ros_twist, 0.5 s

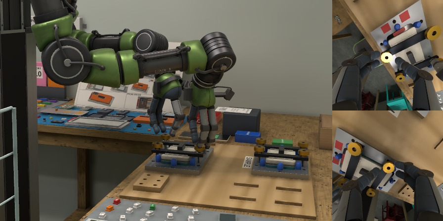R 424 53 80, 0 0 -100, 60 -80 0, 33, tips 0 -26 146, 12 24 146, -12 25 146. L 316 133 80, 0 0 -100, 83 -56 0, 33, tips 0 25 145, 12 -24 146, -12 -25 146. Base. Camera 669 -1224 411, -25 95 -20, 97 26 3

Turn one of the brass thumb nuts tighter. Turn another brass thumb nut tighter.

right_twist: {linear: {x: 0.032, y: -0.009, z: -0.021}, angular: {x: 0.00, y: 0.00, z: 0.00}}
right_gripper: {position: 0.033}
right_thumb: {thumb_x: 0.000, thumb_y: 0.000, thumb_z: 0.000}
right_index: {index_x: 0.000, index_y: 0.000, index_z: 0.000}
right_middle: {middle_x: 0.000, middle_y: 0.000, middle_z: 0.000}
left_twist: {linear: {x: -0.032, y: -0.002, z: -0.021}, angular: {x: 0.00, y: 0.00, z: 0.00}}
left_gripper: {position: 0.033}
left_thumb: {thumb_x: 0.000, thumb_y: 0.000, thumb_z: 0.000}
left_index: {index_x: 0.000, index_y: 0.000, index_z: 0.000}
left_middle: {middle_x: 0.000, middle_y: 0.000, middle_z: 0.000}
cmd_vel: {linear: {x: 0.000, y: 0.000}, angular: {z: 0.000}}
